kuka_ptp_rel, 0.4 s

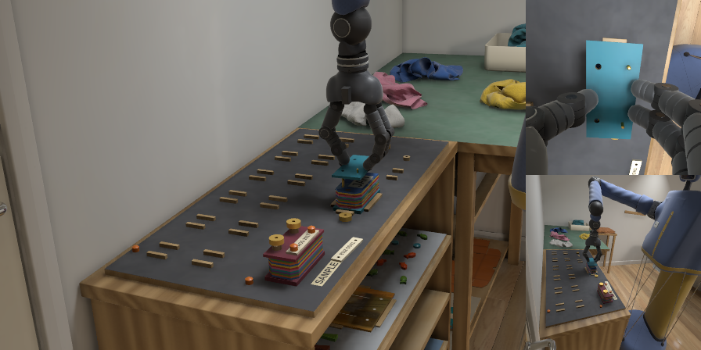R joints 105 31 -115 127 -70 1 -9, 571 -102 107, -2 -1 -100, -98 -21 2, 34, tips 0 -28 177, 15 28 178, -15 28 178. Torso joints 703. Base. Camera -189 1099 617, 60 -72 -36, -78 -62 -6

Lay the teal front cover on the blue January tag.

PTP_REL {A1 -0.06, A2 -0.42, A3 0.27, A4 0.23, A5 -0.09, A6 0.01, A7 0.68}
GRIP(18.8)
